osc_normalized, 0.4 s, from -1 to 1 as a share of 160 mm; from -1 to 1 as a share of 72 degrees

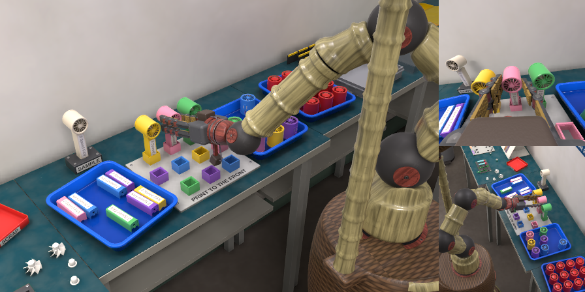R 524 345 921, 93 24 -27, 22 -97 -9, 47. Base. Camera -565 781 1660, 72 -38 -58, -47 -88 -1

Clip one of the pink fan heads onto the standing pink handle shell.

[0.003, 0.007, 0.081, 0.002, -0.014, -0.002, 0.43, 0.000, 0.000, 0.000]
